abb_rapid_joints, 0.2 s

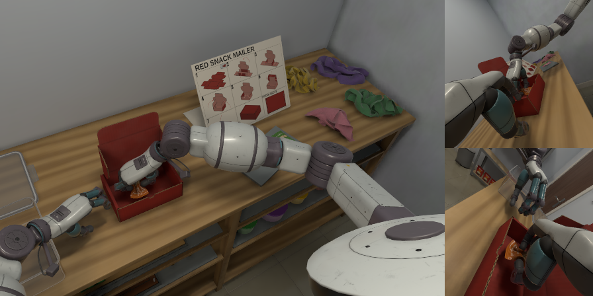R joints 89 24 -71 87 71 -55 -30, 792 94 51, 25 -1 -97, 15 99 3, 12, tips 25 35 133, 26 80 135, 9 55 92. L joints 68 63 -53 98 127 -39 -66, 724 242 86, 22 -45 -86, -38 77 -51, 57, tips 22 -19 153, 30 -97 154, 6 -97 154. Torso joints 461. Base. Camera 115 306 1034, 52 -41 -75, -53 -84 10
T_ROB_R: MoveAbsJ [89.3,24.2,-71.1,87.0,71.0,-55.4,-29.7], vmax, fine, tool0;
T_ROB_R: g_MoveTo 12.2;
T_ROB_R: Set_thumb [24.5,34.9,133.1];
T_ROB_R: Set_index [26.1,80.4,134.7];
T_ROB_R: Set_middle [8.7,54.6,91.5];
T_ROB_L: MoveAbsJ [67.9,62.8,-52.7,97.7,127.3,-39.0,-66.0], vmax, fine, tool0;
T_ROB_L: g_MoveTo 57.4;
T_ROB_L: Set_thumb [21.8,-18.8,152.8];
T_ROB_L: Set_index [29.9,-96.5,154.5];
T_ROB_L: Set_middle [5.6,-96.7,154.4];
Set_torso [460.5];
Set_base [0.0,0.0,0.0];

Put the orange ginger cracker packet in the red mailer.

T_ROB_R: MoveAbsJ [87.2,23.9,-71.5,85.6,69.8,-53.2,-31.2], vmax, fine, tool0;
T_ROB_R: g_MoveTo 11.3;
T_ROB_R: Set_thumb [24.6,35.3,133.0];
T_ROB_R: Set_index [26.0,79.5,134.3];
T_ROB_R: Set_middle [8.7,54.6,91.7];
T_ROB_L: MoveAbsJ [67.8,62.8,-52.7,97.7,127.4,-39.0,-66.1], vmax, fine, tool0;
T_ROB_L: Set_thumb [21.6,-18.8,152.9];
T_ROB_L: Set_index [30.3,-97.2,154.3];
T_ROB_L: Set_middle [5.6,-96.5,154.3];
Set_base [-0.1,0.0,0.0];
